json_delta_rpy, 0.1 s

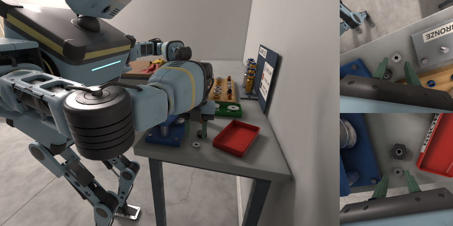R 505 -48 46, 1 1 -100, 100 7 1, 42. L 368 379 46, 0 0 -100, 58 81 0, 42. Base. Camera 569 -535 374, -27 85 -45, 96 28 -4

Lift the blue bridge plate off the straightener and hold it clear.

{"right": {"position": {"x": -12.7, "y": 15.8, "z": 20.2}, "rotation": {"roll": 0.6, "pitch": -0.1, "yaw": -0.3}, "grip": 0.33}, "left": {"position": {"x": 0.0, "y": -0.3, "z": 13.4}}}
